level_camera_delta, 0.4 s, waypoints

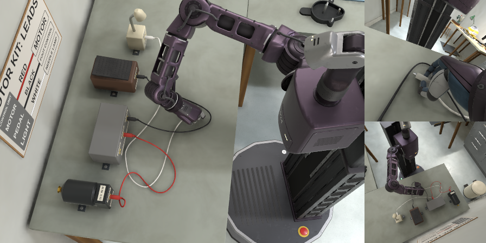R 8 1253 596, 12 97 22, 87 0 -49, 4, tips 15 27 90, 15 48 92, 6 37 56, -8 34 50, -18 34 45. Base. Camera 2079, -2 91 41, 100 3 0

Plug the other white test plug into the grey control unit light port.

R490468487497471505496t500502499i500498499m500500500r500500500l500500500 B500500500
